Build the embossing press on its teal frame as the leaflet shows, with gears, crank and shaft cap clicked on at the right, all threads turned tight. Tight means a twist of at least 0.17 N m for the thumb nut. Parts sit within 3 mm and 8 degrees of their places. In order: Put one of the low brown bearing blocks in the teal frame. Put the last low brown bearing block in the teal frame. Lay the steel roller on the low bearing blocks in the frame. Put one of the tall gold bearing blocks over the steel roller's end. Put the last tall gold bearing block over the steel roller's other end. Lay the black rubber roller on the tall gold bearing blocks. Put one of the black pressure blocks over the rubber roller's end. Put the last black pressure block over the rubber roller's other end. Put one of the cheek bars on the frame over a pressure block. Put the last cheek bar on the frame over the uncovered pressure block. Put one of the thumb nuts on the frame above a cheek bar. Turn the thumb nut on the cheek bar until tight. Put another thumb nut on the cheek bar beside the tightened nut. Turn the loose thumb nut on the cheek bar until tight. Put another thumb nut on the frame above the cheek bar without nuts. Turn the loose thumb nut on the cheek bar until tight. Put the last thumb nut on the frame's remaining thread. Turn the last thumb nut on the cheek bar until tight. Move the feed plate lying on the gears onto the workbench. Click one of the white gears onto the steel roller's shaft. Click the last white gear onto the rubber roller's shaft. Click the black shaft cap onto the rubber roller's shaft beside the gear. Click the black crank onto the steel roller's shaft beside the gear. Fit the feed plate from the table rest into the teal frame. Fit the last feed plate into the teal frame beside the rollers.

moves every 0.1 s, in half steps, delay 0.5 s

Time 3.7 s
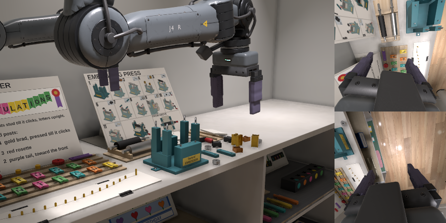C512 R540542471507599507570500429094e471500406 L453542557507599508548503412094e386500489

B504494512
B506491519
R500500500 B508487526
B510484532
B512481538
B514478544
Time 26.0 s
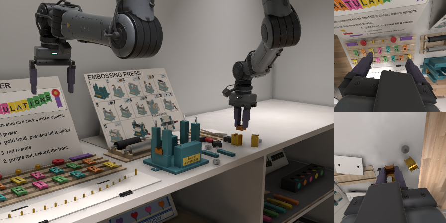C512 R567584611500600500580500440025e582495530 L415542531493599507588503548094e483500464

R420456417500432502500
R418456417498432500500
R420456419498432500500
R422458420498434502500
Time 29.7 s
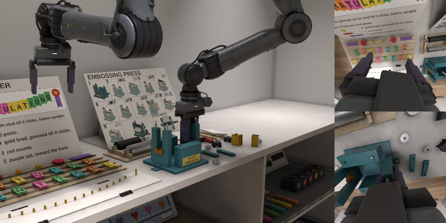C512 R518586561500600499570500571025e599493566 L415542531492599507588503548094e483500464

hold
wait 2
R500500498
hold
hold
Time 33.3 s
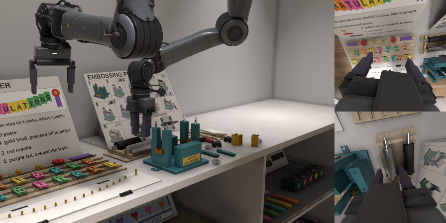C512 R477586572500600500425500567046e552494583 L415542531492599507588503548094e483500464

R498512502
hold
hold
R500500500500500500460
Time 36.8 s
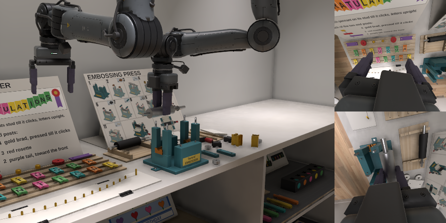C512 R497562557499600500427499569032e576500551 L415542530493599507588503548094e483500464

R504564501e478490561
R502538498e487496526
R500520500e492498511
R498506500500500500500e495500503
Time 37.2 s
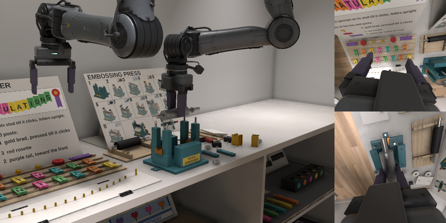C512 R507569550500600501428499570032e586496571 L415542531492599507588503548094e483500464

Re498500498
hold
hold
hold
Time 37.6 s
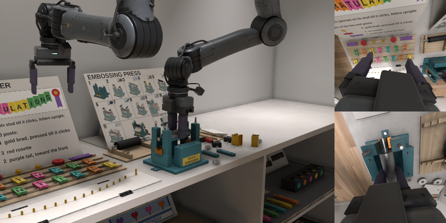C512 R508581550500600500428500570032e583495580 L415542531492599507588503548094e483500464

hold
hold
R500498500
hold
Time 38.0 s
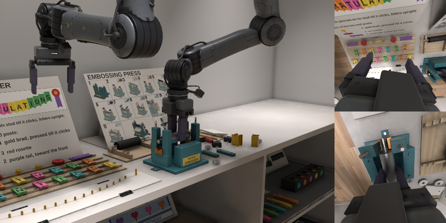C512 R508582550500600500428500570032e582495580 L415542531492599507588503548094e483500464

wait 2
R500498500
R500502502
R502506502
R500506500
R500506500
R498506502
R500506502
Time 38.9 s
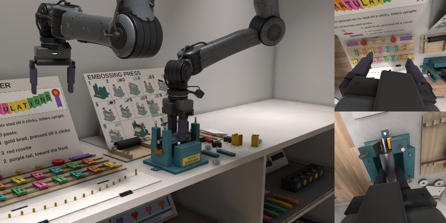C512 R508583550500600500428500570032e582495581 L415542531493599507588503548094e483500464

R500506498
R500506498
R500504500
R500502502
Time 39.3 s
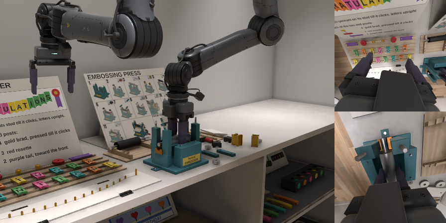C512 R508585550500600500428500570032e581495581 L415542531492599507588503548094e483500464

hold
hold
R500502500500500500511
hold
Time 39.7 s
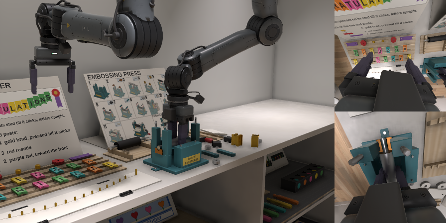C512 R508588550500600500428500570032e580495582 L415542531492599507588503548094e483500464

hold
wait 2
R500500500
hold
hold
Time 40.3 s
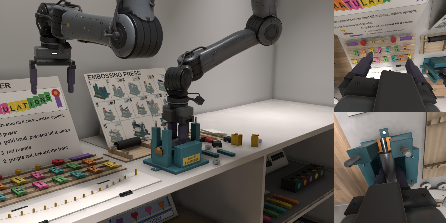C512 R508588550500600500428500570032e580495582 L415542531492599507588503548094e483500464

R500484500
R500462498
R500432498
R500408498500502500497
R505400505500506500500
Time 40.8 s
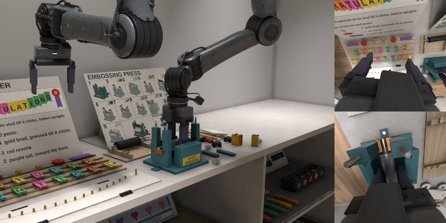C512 R508588550500600500428500570043e580495582 L415542531492599507588503548094e483500464

R517408518500514500500
R543440539500532498500e553492362
R564474557503548496500
R576500572503560496500
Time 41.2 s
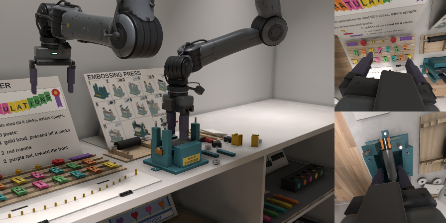C512 R507574550499600500429500570043e585496575 L415542531493599507588503548094e483500464

R579520576500566498500
R583528575500566500500
R583528577502566500500
R581528579502568500500
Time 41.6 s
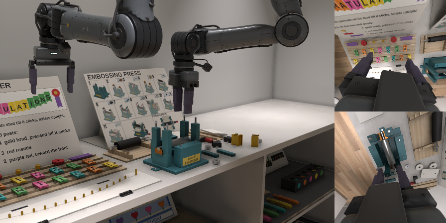C512 R516560558499600499447500585040e597494548 L415542530493599507588503548094e483500464

R579530576500568500500
R581530575500566500500
R581528575502566500500
R581530575502564498500
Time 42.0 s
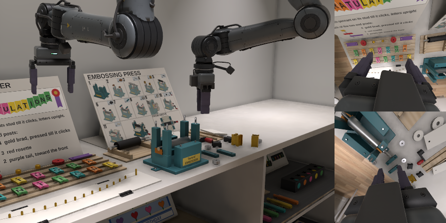C512 R534565575500600500495500600040e611487548 L415542531493599507588503548094e483500464

R574534569500560498500
R553544553500544500500
R531554530500526500500
R516544513500512498500
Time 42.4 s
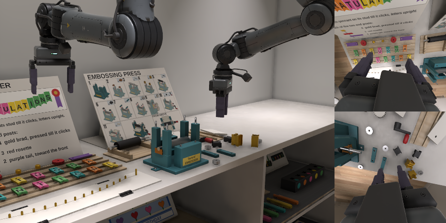C512 R552572592499600500546500589040e612485540 L415542531493599507588503548094e483500464

R504524503
R498510500502500500500
hold
hold
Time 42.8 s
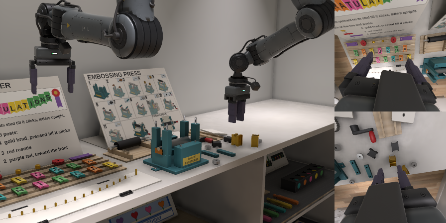C512 R565582603499600499573501568040e608488541 L415542531492599507588503548094e483500464

hold
R500510500
R500522498
R498534498
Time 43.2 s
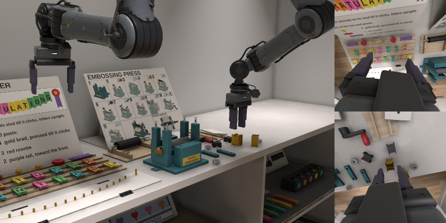C512 R565586604500600500575500567040e609488543 L415542531492599507588503548094e483500464

R500540500500502500500
R500532500
R500520500
R500508500
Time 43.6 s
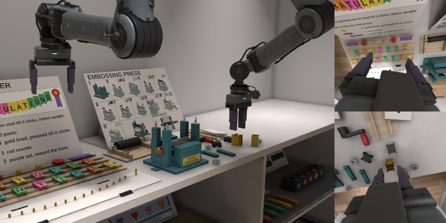C512 R565588603500600500574500567040e609488543 L415542531492599507588503548094e483500464

hold
hold
R500500500500500500461
hold
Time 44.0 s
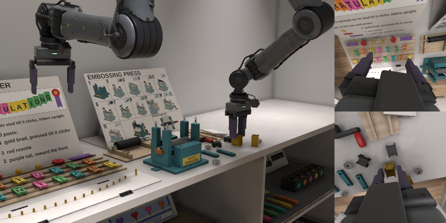C512 R565595603500600500575500566040e608489546 L415542531492599507588503548094e483500464

hold
hold
hold
hold
hold
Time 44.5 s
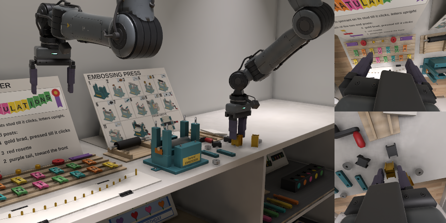C512 R565595603500600500575500566040e608489546 L415542531492599507588503548094e483500464

hold
R500482500
R498460500
R496430497
R491404492
R476400477
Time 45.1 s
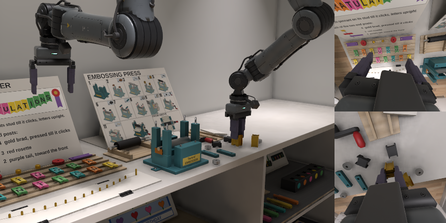C512 R565595603500600500575500566025e608489546 L415542531492599507588503548094e483500464

R457412457498498500500
R436436439
R422456428500498500500
R415468421500496500500
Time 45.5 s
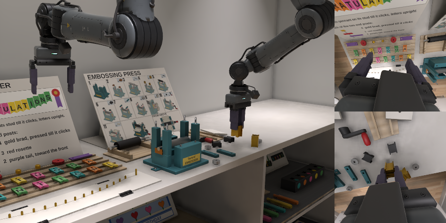C512 R564583603500600500575500566025e608488542 L415542531493599507588503548094e483500464

R416472419
R415472421
R415472421500498502500
R415472421500496502500
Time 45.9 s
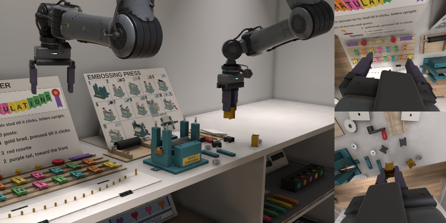C512 R551565590500600500574500567025e601488528 L415542531492599507588503548094e483500464

R415472421
R413472420e456530538
R415472421498498500500e438534525
R415472421498496500500e430532513
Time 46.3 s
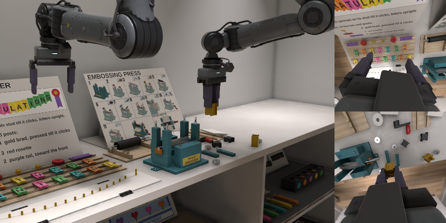C512 R532559572500600500573500568025e608486534 L415542531492599507588503548094e483500464

R417478421e423530508
R428500431500498502500e427526519
R441526446
R465546469
